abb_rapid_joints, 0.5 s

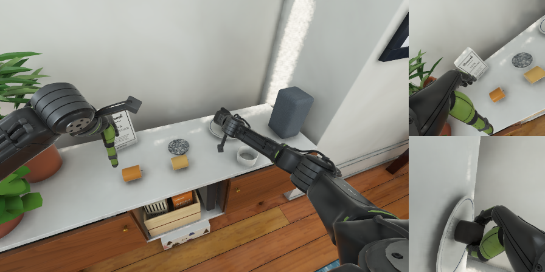R joints 51 34 -53 62 3 -38 -1, 719 -376 50, 44 -68 -59, 86 51 5, 38, tips 16 18 124, 24 73 126, 6 69 125, -10 43 56, -22 42 51. L joints 78 29 -65 108 48 -99 66, 525 80 230, 0 0 -100, -100 0 0, 96, tips 15 12 123, 21 -106 124, 4 -106 125, -13 -107 122, -28 -104 102. Torso joints 135. Camera 112 -30 593, 69 -26 -68, -35 -94 0
T_ROB_R: MoveAbsJ [51.1,33.8,-53.2,61.6,2.7,-38.4,-0.7], vmax, fine, tool0;
T_ROB_R: g_MoveTo 37.8;
T_ROB_R: Set_thumb [15.5,17.9,124.2];
T_ROB_R: Set_index [24.3,72.9,125.6];
T_ROB_R: Set_middle [6.3,68.5,125.2];
T_ROB_R: Set_ring [-10.0,43.1,55.8];
T_ROB_R: Set_little [-21.8,41.5,51.3];
T_ROB_L: MoveAbsJ [77.9,28.5,-64.7,107.6,48.5,-98.8,65.8], vmax, fine, tool0;
T_ROB_L: g_MoveTo 96.0;
T_ROB_L: Set_thumb [15.1,12.0,123.1];
T_ROB_L: Set_index [21.1,-105.7,124.2];
T_ROB_L: Set_middle [4.0,-106.2,125.3];
T_ROB_L: Set_ring [-12.5,-106.9,121.5];
T_ROB_L: Set_little [-28.1,-104.4,102.2];
Set_torso [134.8];

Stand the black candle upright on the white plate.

T_ROB_R: MoveAbsJ [51.3,33.7,-54.2,60.7,2.5,-37.7,0.5], vmax, fine, tool0;
T_ROB_R: g_MoveTo 22.7;
T_ROB_R: Set_thumb [17.2,38.0,120.3];
T_ROB_R: Set_index [22.6,59.2,122.6];
T_ROB_R: Set_middle [6.1,61.2,122.4];
T_ROB_R: Set_ring [-10.3,42.6,55.9];
T_ROB_R: Set_little [-21.4,41.5,51.3];
T_ROB_L: MoveAbsJ [78.0,28.4,-64.7,107.4,48.6,-98.8,65.7], vmax, fine, tool0;
Set_torso [133.6];
